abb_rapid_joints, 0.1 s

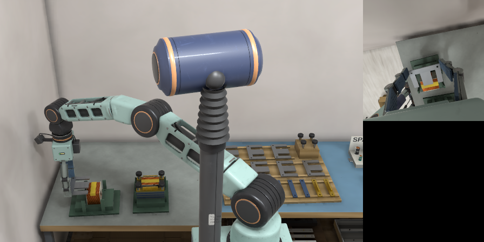R joints -50 63 12 45 -10 73 -32, 420 556 100, -1 0 -100, 100 2 -1, 96. Torso joints 347. Base. Camera -963 244 1170, 85 -4 -52, -6 -100 -1
MoveAbsJ [-50.3,63.4,11.8,44.8,-10.5,72.7,-32.4], vmax, fine, tool0;
g_MoveTo 95.6;
Set_torso [346.5];
Set_base [0.0,0.0,0.0];

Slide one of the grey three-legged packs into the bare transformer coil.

MoveAbsJ [-50.7,64.9,11.8,42.1,-10.6,73.9,-32.4], vmax, fine, tool0;
g_MoveTo 85.9;
Set_base [0.0,-0.1,0.0];
